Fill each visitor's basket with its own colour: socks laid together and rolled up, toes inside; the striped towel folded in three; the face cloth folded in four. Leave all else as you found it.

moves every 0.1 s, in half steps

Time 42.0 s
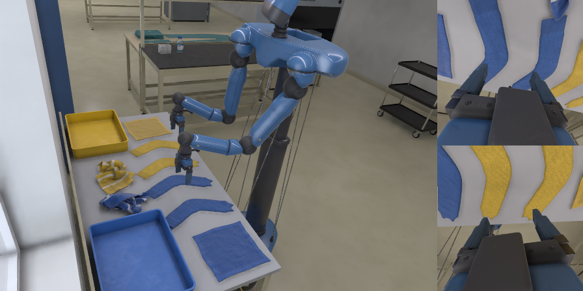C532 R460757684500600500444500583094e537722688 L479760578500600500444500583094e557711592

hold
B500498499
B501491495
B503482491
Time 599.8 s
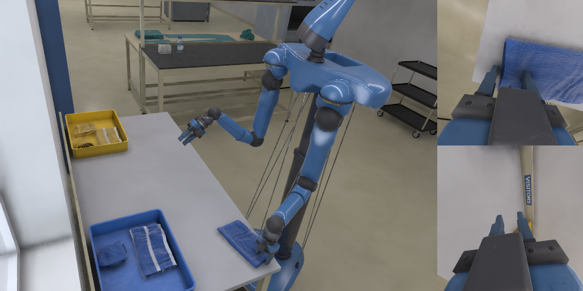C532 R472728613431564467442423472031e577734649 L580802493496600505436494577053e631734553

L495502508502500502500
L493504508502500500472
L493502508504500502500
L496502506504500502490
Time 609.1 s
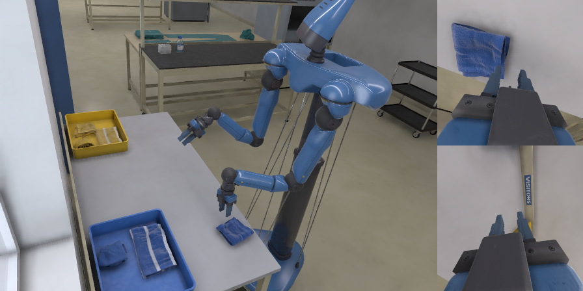C532 R472728613431564467442423472031e577734649 L536786546503600496437505577039e613733552

L533482460506500502500
L540486453506500502503
L540492453504500504500
L535496456504500504500
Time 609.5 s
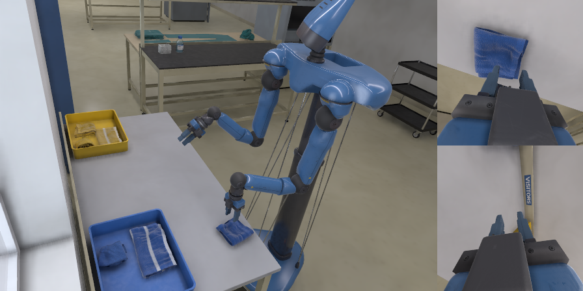C532 R472728613431564467442423472031e577734649 L545782535500600500436500577046e621734551

L533500460504500504500
L533502460504500504505
L533506460504500502500
L531508462504500502500
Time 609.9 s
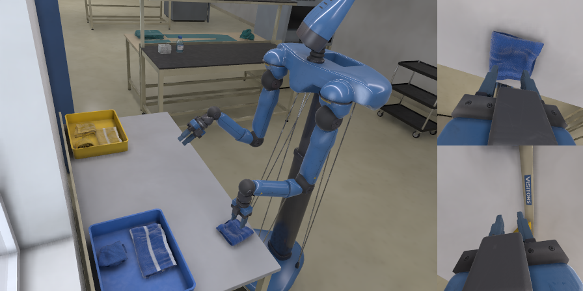C532 R472728613431564467442423472031e577734649 L552783526497600504437495577051e627734552

L526510470504500502500
L518508477502498502500
L509504489
L504502498500500500500
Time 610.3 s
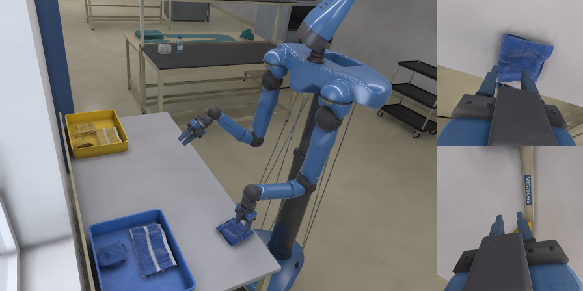C532 R472728613431564467442423472031e577734649 L555785522496600505436493577051e630735553

hold
hold
L502506494
L505516488502500502503
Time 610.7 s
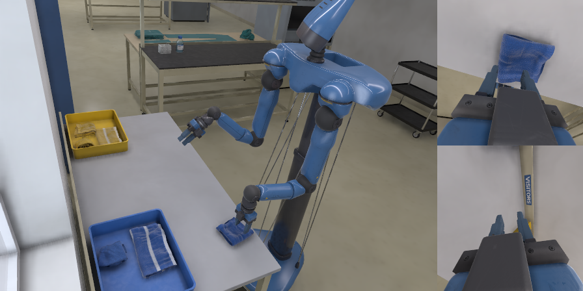C532 R472728613431564467442423472031e577734649 L555786521496600506436493577051e630735553

L507526486504500504500
L507532486506500504500
L505536488506500504500
L503536492506500504500
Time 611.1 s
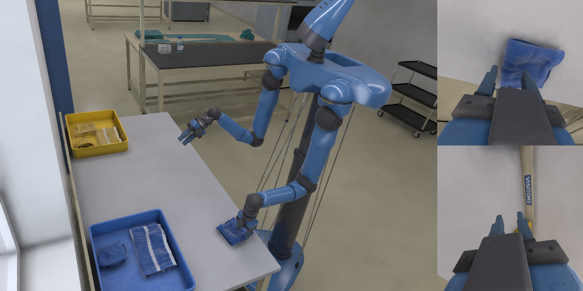C532 R472728613431564467442423472031e577734649 L557792519493599509437488576054e630735553

L502538496
L500538498
L500532500498500500500
L500522500
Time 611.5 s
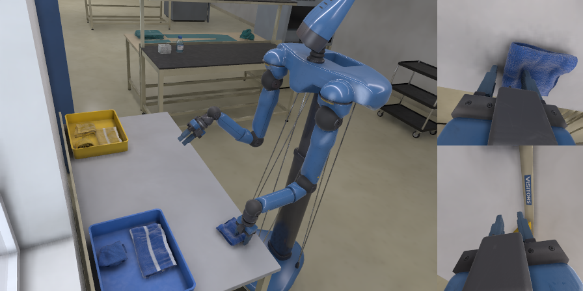C532 R472728613431564467442423472031e577734649 L557800518492599510437487576054e630735553

hold
L502504502
hold
hold
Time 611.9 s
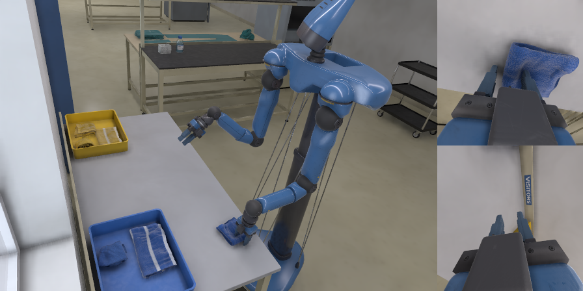C532 R472728613431564467442423472031e577734649 L557801518491599510437487576054e630734553

L498502504502500500487
L493502510506500504475
L493504510510500507500
L495502508511500509474
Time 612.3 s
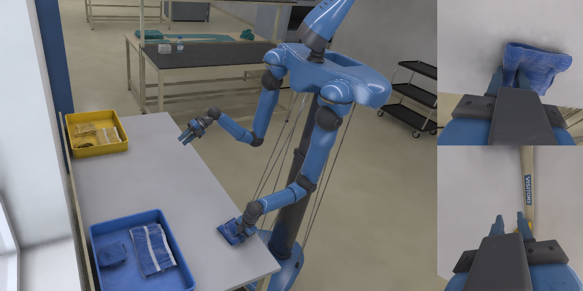C532 R472728613431564467442423472031e577734649 L555801520487598516438480576025e630735553

L496502506511500509500
L498502506510500507490
L496502506508500507490
L498504506508500507492
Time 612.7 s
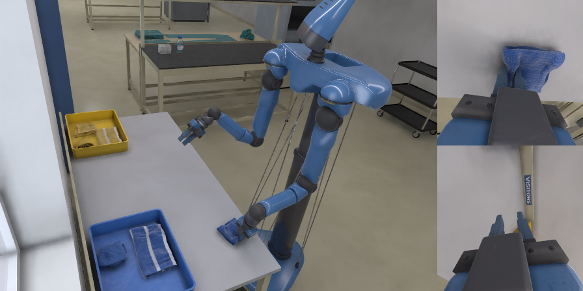C532 R472728613431564467442423472031e577734649 L554801521481596522439471574015e631735553

hold
L500502504502500500500
hold
L500504502500500498493
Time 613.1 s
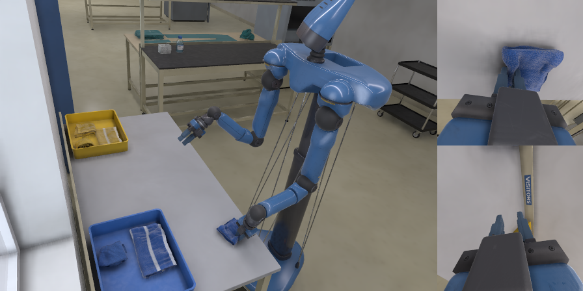C532 R472728613431564467442423472031e577734649 L554801521480595523439469573014e631735553

hold
hold
hold
L504484498506500504500
L506462494511500509500
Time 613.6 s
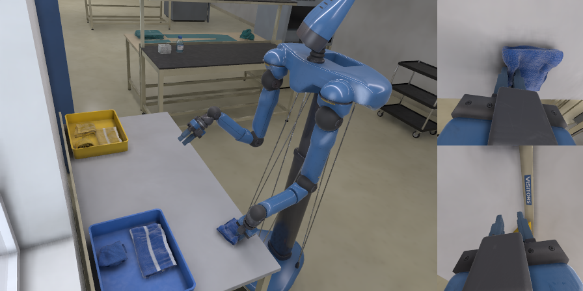C532 R472728613431564467442423472031e577734649 L555800521479595525440467573014e631735554

L504436494515500511500
L502418498517500513500
L500412500517496513500
L496414500515492513500
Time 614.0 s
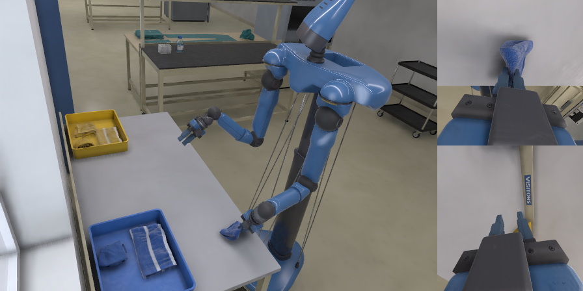C532 R472728613431564467442423472031e577734649 L555784520470589535443454567013e631735554

L492424493513484513500
L487432487511476511500
L483438481511472511500
L482444477509472511500
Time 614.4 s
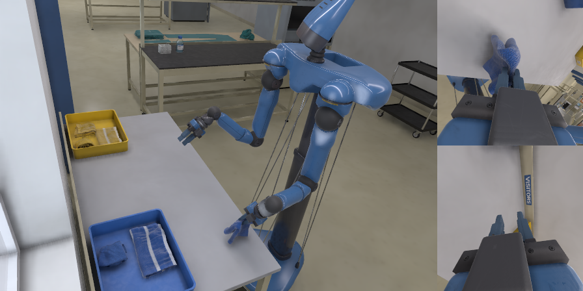C532 R472728613431564467442423472031e577734649 L553768518456582537438443553013e631735554

L480448476507472511500
L478448476505472510500
L476450476505472510500
L476452474503470508500
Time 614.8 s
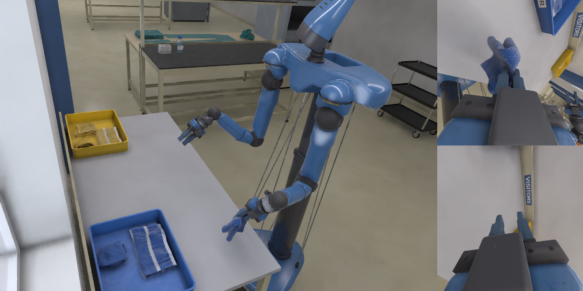C532 R472728613431564467442423472031e577734649 L549758513444577531433436539012e631735554

L474454472503470508500
L470456470503470510494
L468458468503472510494
L468458466503472508494
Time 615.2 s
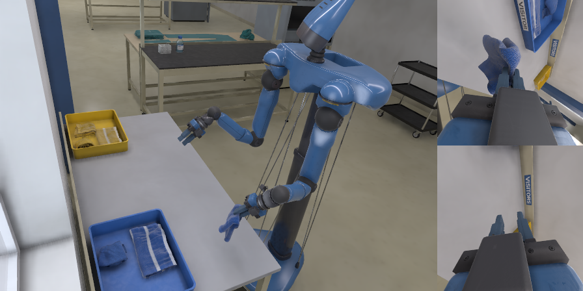C532 R472728613431564467442423472031e577734649 L542748507434572519431431521011e629734552

L467458463503470508495
L465458461501470510495
L463460457499470510500
L459460455499470508500
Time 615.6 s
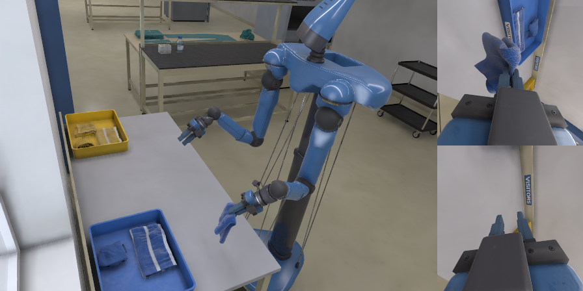C532 R472728613431564467442423472031e577734649 L534738497426567502433426503009e626734548

L455460451499470508500
L452460448499468508500
L448462446499468508500
L446462442497470508500
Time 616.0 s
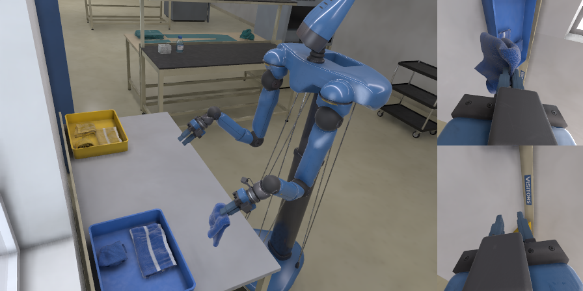C532 R472728613431564467442423472031e577734649 L523730486424563484438422488009e618733542

L444464440497470508500
L446466442499470508500
L455472451499476508500
L467478463500482506500
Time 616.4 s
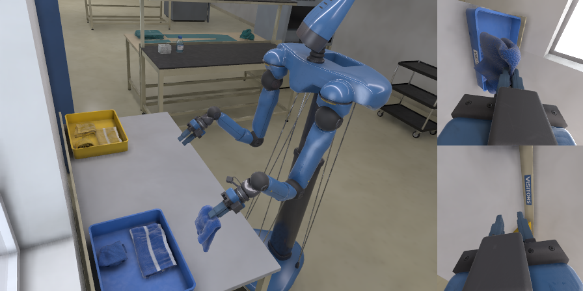C532 R472728613431564467442423472031e577734649 L512722473425559468446419477009e608730535

L483488481
hold
hold
hold
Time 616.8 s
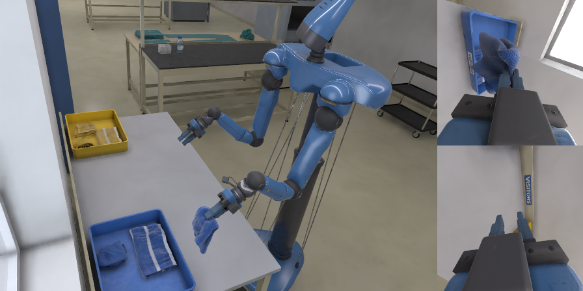C532 R472728613431564467442423472031e577734649 L509721471426558465448418475009e606729534

L500500500
L500500500500498502500
hold
hold
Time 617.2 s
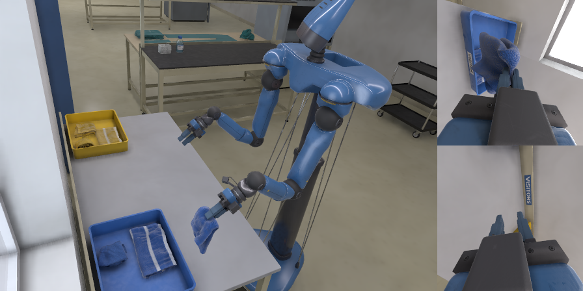C532 R472728613431564467442423472031e577734649 L509721471426557464448418475009e606729534

hold
hold
hold
hold
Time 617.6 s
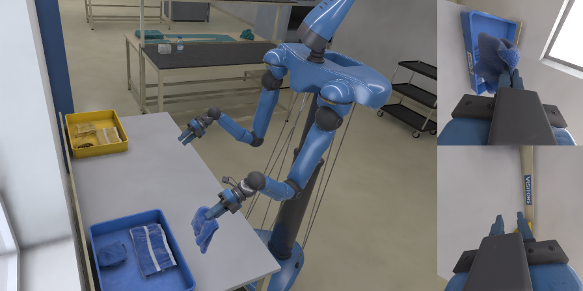C532 R472728613431564467442423472031e577734649 L509721471426557464448418475009e606729534

hold
hold
hold
hold
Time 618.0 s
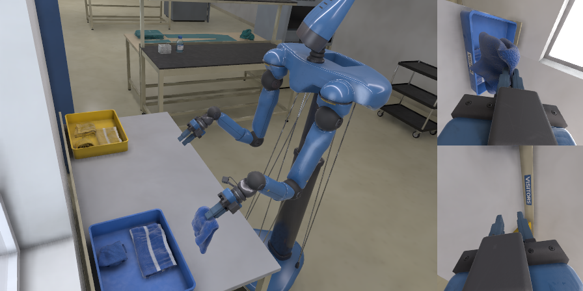C532 R472728613431564467442423472031e577734649 L509721471426557464448418475009e606729534

hold
hold
hold
hold
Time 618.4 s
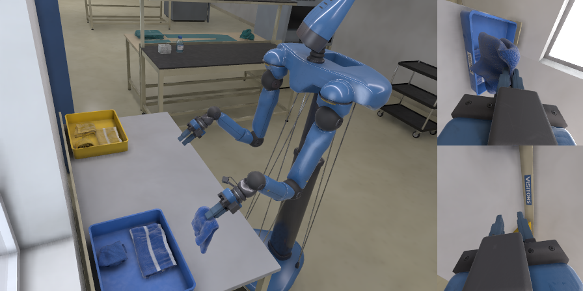C532 R472728613431564467442423472031e577734649 L509721471426557464448418475009e606729534

hold
hold
hold
B502499500
B507498500
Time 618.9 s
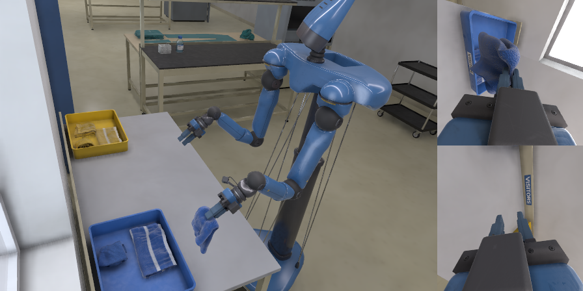C532 R472728613431564467442423472031e577734649 L509721471426557464448418475009e606729534

B514497500
B521496500
B526495501
B530494501
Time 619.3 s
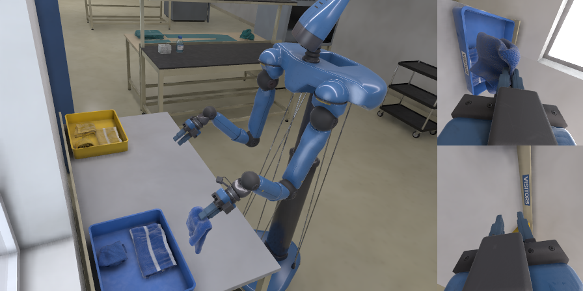C532 R464728611431564467443423472031e569734647 L502721469426557464449418475009e598729532

B532493501
B534492500
B533492500
B532493501
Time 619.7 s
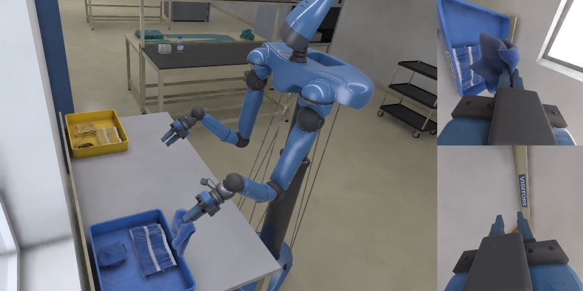C532 R450728608431564467442423472031e554734643 L488721465426557464448418475009e583729529

B529494501
B526495500
B521495500
B516496501
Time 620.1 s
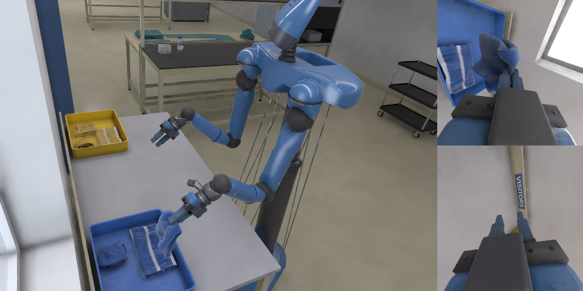C532 R436729604431564467442423472031e543734640 L475721462426557464448418475009e572729526

B509498500
hold
hold
L506496500
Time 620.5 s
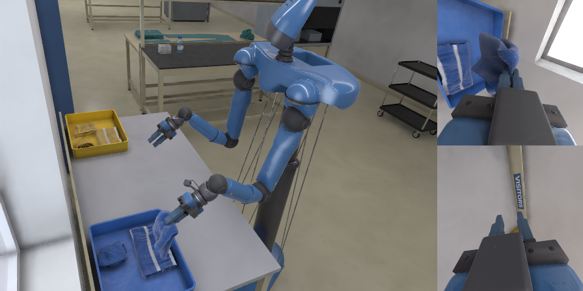C532 R434729604431564466442423472031e540734640 L473721461426557464448418475009e570729525

hold
hold
hold
hold
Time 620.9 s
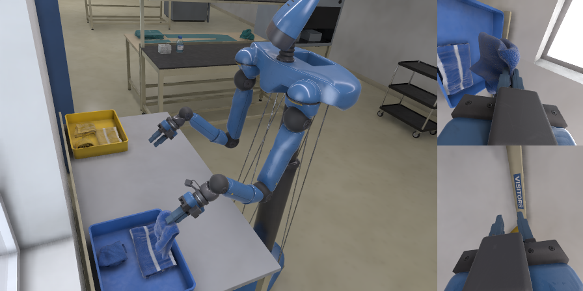C532 R435728604431564466442423472031e540734640 L473721461426557464448418475009e570729525

R502506500e500506500 L502504500e500506500
R504516500e500518500 L504516500e500518500
R502530500e500532500 L502532500e500532500
R500544500e502540500 L500544500e502540502
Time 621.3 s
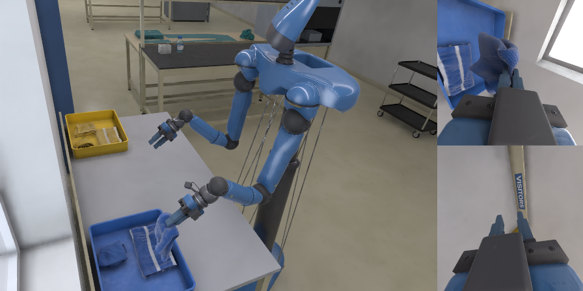C532 R435731604431564466443423472031e541738640 L473724461426557464448418475009e570733525

R498552500e506542502 L498552500e504544504
R498550500e504542500 L498548500e504542502
R500542500e500540500 L500540502e500542500
R502538500e500540500 L502538502e500542500
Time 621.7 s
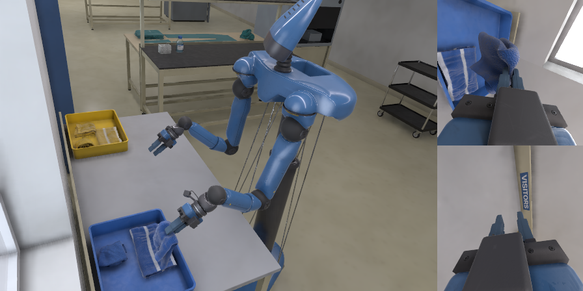C532 R435743604431564466442423472031e541747640 L473736461426557464448418475009e570742526

R502536500e498540500 L502538500e500540500
R500538500e500540500 L502538500e500540500
R500538500e498540500 L500538500e500540500
R500536502e498540500 L500536500e498540498
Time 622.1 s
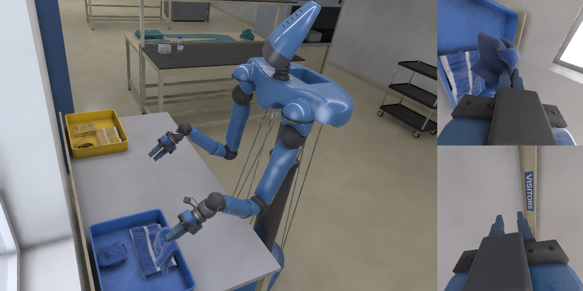C532 R435752604431564466443423472031e541756640 L473745461426557464449418475009e570751526

R500528502e492540497 L500528500e494538496
R500514500e492526497 L500514500e494524496
hold
hold
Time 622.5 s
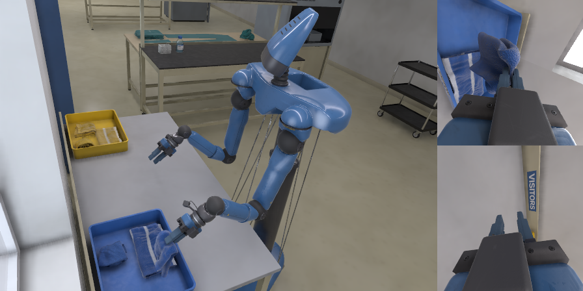C532 R435756604431564466443423472031e540762640 L473748461426557464448418475009e569757525

hold
hold
hold
hold
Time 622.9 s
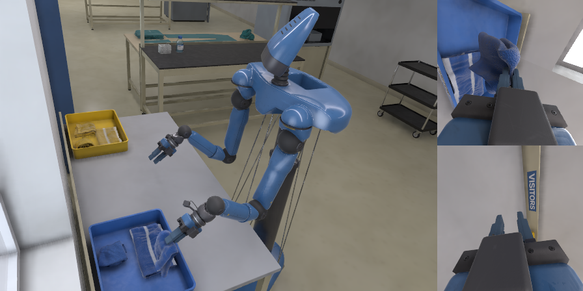C532 R435756604431564466443423472031e540762640 L473749461426557464448418475009e570757525

hold
hold
hold
hold
